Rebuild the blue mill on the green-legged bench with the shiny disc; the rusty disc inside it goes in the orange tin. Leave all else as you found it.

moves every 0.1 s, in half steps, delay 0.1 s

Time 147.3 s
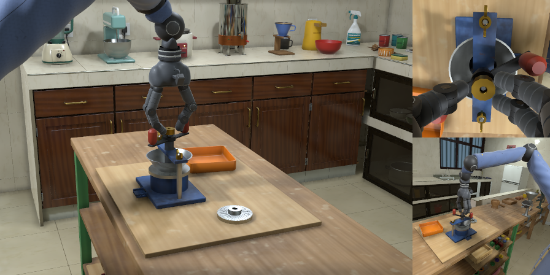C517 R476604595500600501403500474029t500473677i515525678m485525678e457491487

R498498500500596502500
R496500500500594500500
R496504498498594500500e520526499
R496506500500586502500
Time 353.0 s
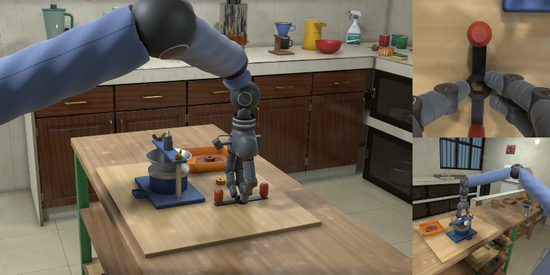C517 R524645581499600499467501594017t500477676i515513678m485519677e478525486

Ri500487494m500489496
hold
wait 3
R498492502
R496480502
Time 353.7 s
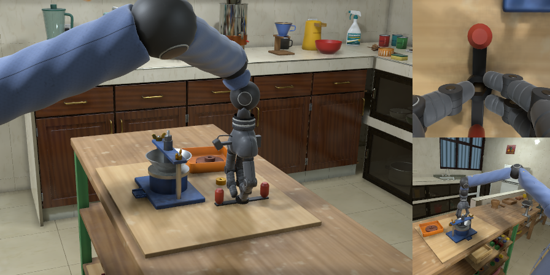C517 R524645581499600499467501594011t500480675i515512677m485515676e478524486

R496460502500496500500t500509497i500491496m500495498
R494440502500492500500t500508497
R486420505500486500500t500510496i500490496m500494498
R475408506500482498500t500512495i500489495m500492497e474450502
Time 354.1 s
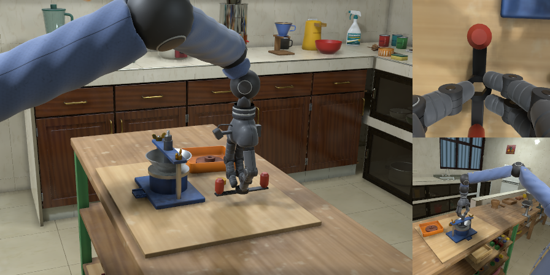C517 R523633581499600499461500592011t500480675i515511677m485515676e475518485

R463406511500480500500t500514494i500487494m500491496e463434507
R453412515500480500500e463436509
R441420518500480500500e468448504
R432430519500480500500e472460502
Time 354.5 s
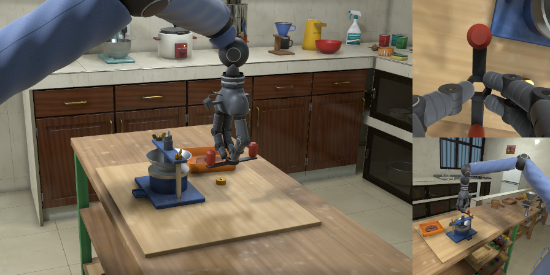C517 R513614584500600500447500585011t500480675i515511677m485515676e467504485

R424438523500480500500e474462504
R418446524500480502500
R414452526500480502500
R412460526500480502500
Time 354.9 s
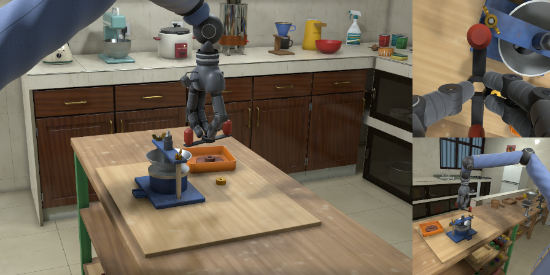C517 R496602588500600500435500576011t500480675i515511677m485515676e461495484

R412466526498480500500e479474509
R414474524500482500500e481478511
R428482521500486502500e487486507
R449488514500490502500
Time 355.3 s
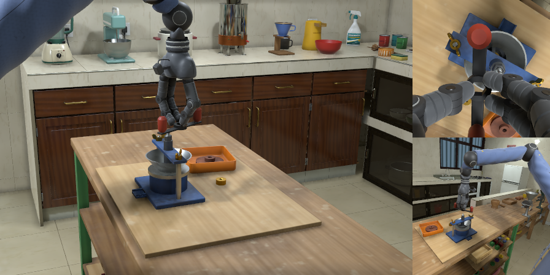C517 R480597593501600500426501567011t500480675i515511677m485515676e457490486

R471494508500494502500
R490496505
R496496502
hold
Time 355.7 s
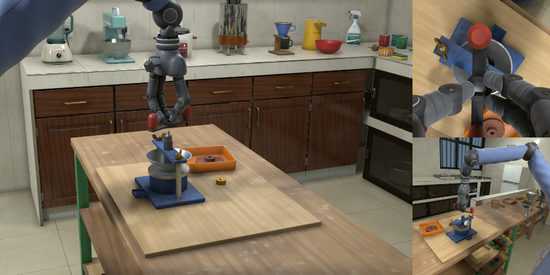C517 R475596594500600499423500564011t500480675i515511677m485515676e455489487

hold
hold
R492506503498502498500
R488516505496504498500
R490520505498502498500
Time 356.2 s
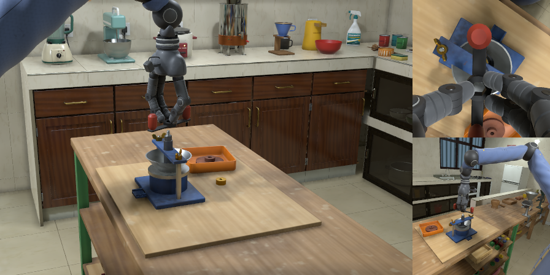C517 R474598594501600499424501565011t500480675i515511677m485515676e456489488

R494520504
R498516500
R498510500
R496506500
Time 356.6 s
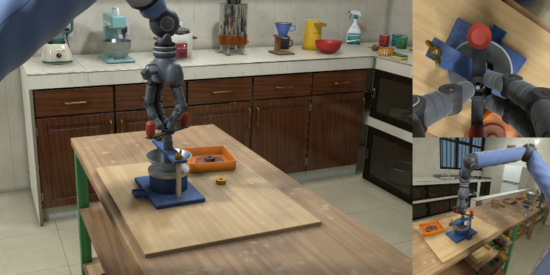C517 R474602595501600498424502565011t500480675i515511677m485515676e458492488

R496506502
R498506502
R498506502
R498506500
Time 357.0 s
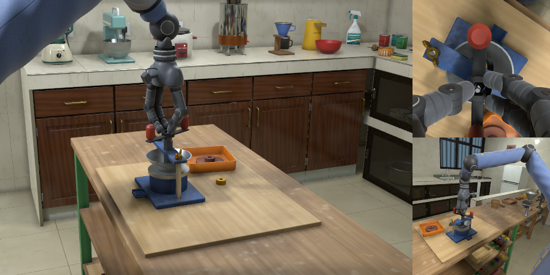C517 R474604595501600498424502565011t500480675i515511677m485515676e459493489

R496506500
R496506500
R498504502
R498500502
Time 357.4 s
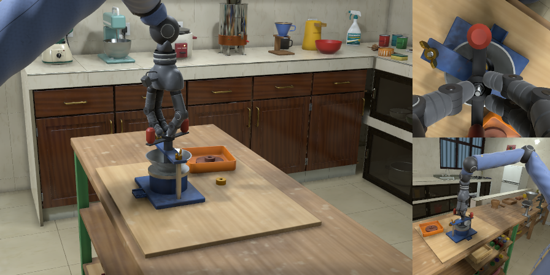C517 R473607595501600498424502565011t500480675i515511677m485515676e460494489

hold
hold
Rt500511495i500491495m500494497
Rt500497499i500507499m500507500
Rt500482501i500522501m500520502
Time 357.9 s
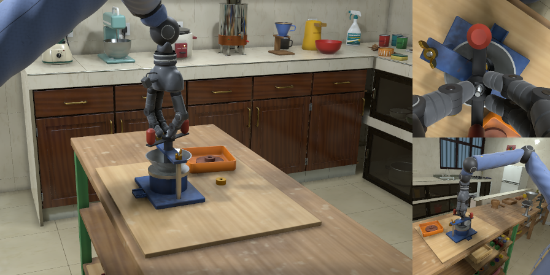C517 R474607595501600498424502565011t500480675i515512677m485516676e460494489

R496492500t500477502i500529501m500521502
R496474500t500480502i500525501m500520502e488486501
R498452502500496500500
R500432504498468500500i500505500
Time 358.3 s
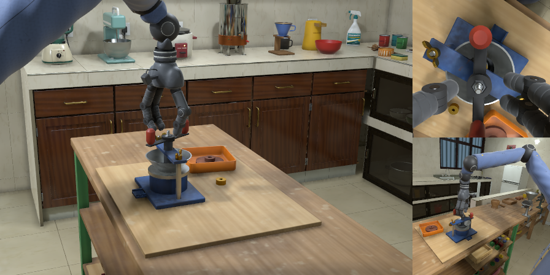C517 R474602595501600498424502564059t500458677i515540678m485539678e457491488

R504420504498438500500m500503500
R511418509500424500500e451448509
R519422511500420500500
R527428514498420500500
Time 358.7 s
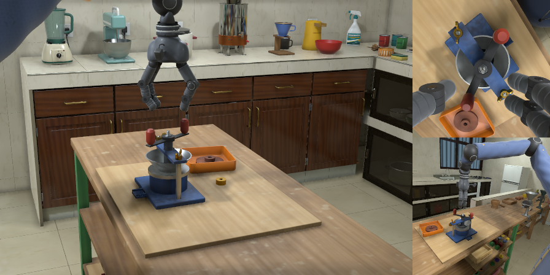C517 R476586596501600499403501523062t500457677i515542678m485541678e449482489

R535434516498420500500
R543442519498422498500e455464541
R549450521500422498500e454468551
R556464526500422498500
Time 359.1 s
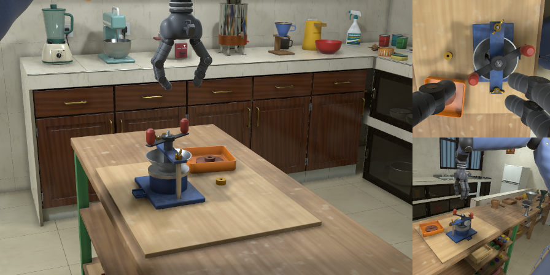C517 R486572600501600499410500456062t500457677i515542678m485542678e436471499

R566484531500418498500
R566512531500416498500
R560538528500414498500
R547556521500414498500e523528540
